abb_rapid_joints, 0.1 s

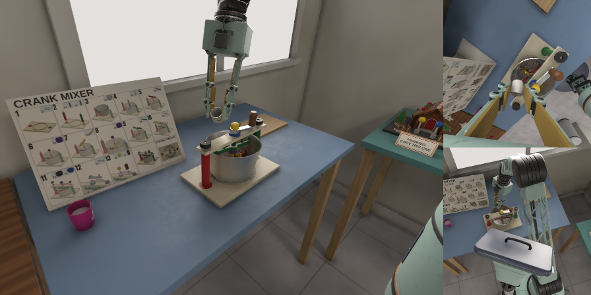R joints -21 34 112 23 43 48, 618 325 210, -19 21 -96, -70 -71 -2, 35. Torso joints 151. Base. Camera -10 607 488, 78 -37 -51, -41 -91 3
MoveAbsJ [-21.3,33.5,111.8,22.9,43.2,47.7], vmax, fine, tool0;
g_MoveTo 35.3;
Set_torso [150.5];
Set_base [0.0,0.0,0.0];

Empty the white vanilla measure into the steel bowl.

MoveAbsJ [-23.6,33.2,113.6,32.0,41.7,46.6], vmax, fine, tool0;
g_MoveTo 30.7;
Set_base [0.0,0.1,0.0];
